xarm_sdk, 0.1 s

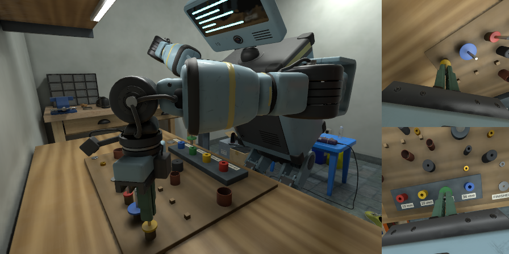R 399 -24 123, 24 0 -97, 5 -100 1, 5. L 675 225 68, 0 0 -100, -70 -71 0, 5. Base. Camera 780 526 308, -55 -80 -25, -82 57 -3
right.set_servo_cartesian([398.7, -24.3, 123.2, 179.3, -13.6, 2.8])
right.set_gripper_position(37)
left.set_servo_cartesian([674.7, 225.1, 68.0, 179.8, 0.0, -44.7])
left.set_gripper_position(38)
base.move(0.0, 0.0, 0.0)

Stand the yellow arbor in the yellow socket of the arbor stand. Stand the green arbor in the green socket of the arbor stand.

right.set_servo_cartesian([398.5, -23.3, 120.2, 179.3, -13.6, 2.8])
right.set_gripper_position(0)
left.set_servo_cartesian([674.9, 225.3, 68.3, 179.8, 0.0, -44.7])
left.set_gripper_position(2)
